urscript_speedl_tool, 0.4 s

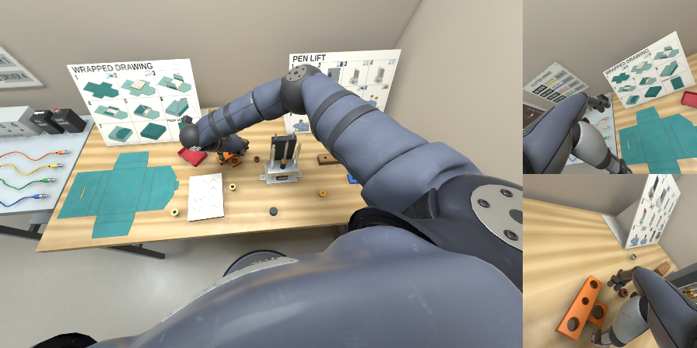R -108 590 420, 2 100 2, 80 -3 60, 76, tips 15 2 124, 23 93 125, 6 94 125, -10 40 66, -21 39 60. L -485 184 237, 0 100 0, 36 0 -93, 96, tips 15 12 123, 23 -106 124, 6 -106 125, -10 -40 66, -21 -39 59. Base. Head -21 61. Camera 643, 0 87 49, 100 0 0

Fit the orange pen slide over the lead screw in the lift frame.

speedl(in_tool([0.000, 0.000, 0.000, 0.00, 0.00, 0.00]), a=5) # right
rq_move(106) # right
set_thumb([0.000, 0.017, 0.000]) # right
set_index([0.002, -0.022, 0.001]) # right
set_middle([0.000, -0.023, 0.000]) # right
set_ring([0.000, 0.000, 0.000]) # right
set_little([0.000, 0.000, 0.000]) # right
speedl(in_tool([0.000, 0.000, 0.000, 0.00, 0.00, 0.00]), a=5) # left
rq_move(0) # left
set_thumb([0.000, 0.000, 0.000]) # left
set_index([0.000, 0.000, 0.000]) # left
set_middle([0.000, 0.000, 0.000]) # left
set_ring([0.000, 0.000, 0.000]) # left
set_little([0.000, 0.000, 0.000]) # left
set_base([0.000, 0.000, 0.000])
set_head([0.00, 0.00])
